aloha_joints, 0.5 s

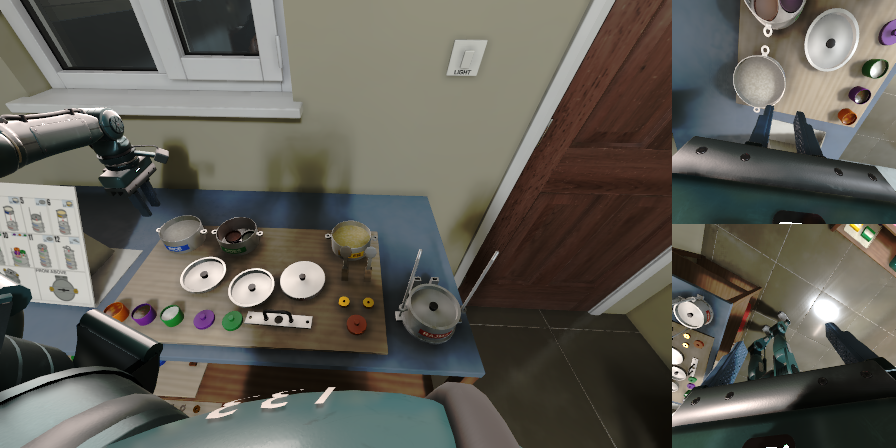R joints 140 92 -110 127 -72 114 -112, 280 -381 380, 0 1 -100, -48 -88 -1, 110. L joints 101 75 -121 52 106 -76 -95, 404 666 188, 0 -1 -100, -94 -35 0, 29. Torso joints 481. Base. Head 23 43. Camera 105 32 614, 67 29 -68, 39 -92 0
[1.761, 1.300, -2.117, 0.899, 1.848, -1.326, -1.664, 0.27, 2.446, 1.606, -1.921, 2.222, -1.249, 1.995, -1.948, 1.00, 0.481, 0.000, 0.000, 0.000, 0.401, 0.749]

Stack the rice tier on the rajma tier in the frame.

[1.446, 1.200, -2.074, 0.760, 2.021, -1.124, -1.746, 0.27, 2.446, 1.607, -1.920, 2.222, -1.249, 1.996, -1.948, 1.00, 0.481, 0.000, 0.000, 0.000, 0.398, 0.749]
